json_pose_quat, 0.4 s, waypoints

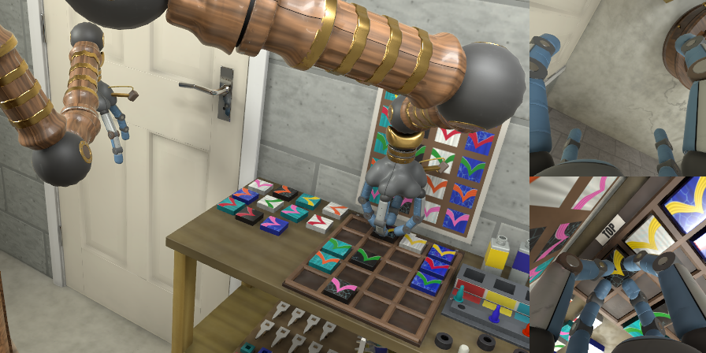R 768 -326 843, 12 1 -99, -99 -12 -12, 24, tips 0 -21 176, 27 -1 179, 0 23 177, -27 -1 179. L 519 434 854, 0 0 -100, 0 -100 0, 195, tips 0 110 179, 110 0 179, 0 -110 179, -110 0 179. Base. Camera -280 -710 1461, 73 52 -44, 61 -78 10
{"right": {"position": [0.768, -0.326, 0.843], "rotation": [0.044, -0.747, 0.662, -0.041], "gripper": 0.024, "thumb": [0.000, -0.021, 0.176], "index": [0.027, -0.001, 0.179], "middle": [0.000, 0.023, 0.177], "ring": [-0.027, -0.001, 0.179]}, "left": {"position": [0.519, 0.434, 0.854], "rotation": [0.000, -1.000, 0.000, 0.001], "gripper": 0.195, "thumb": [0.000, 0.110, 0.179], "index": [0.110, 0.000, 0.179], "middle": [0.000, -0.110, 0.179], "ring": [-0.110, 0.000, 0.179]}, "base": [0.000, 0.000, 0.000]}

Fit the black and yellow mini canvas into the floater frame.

{"right": {"position": [0.768, -0.326, 0.840], "thumb": [0.000, -0.025, 0.177], "index": [0.023, 0.000, 0.176], "middle": [0.000, 0.024, 0.176], "ring": [-0.023, 0.000, 0.176]}}
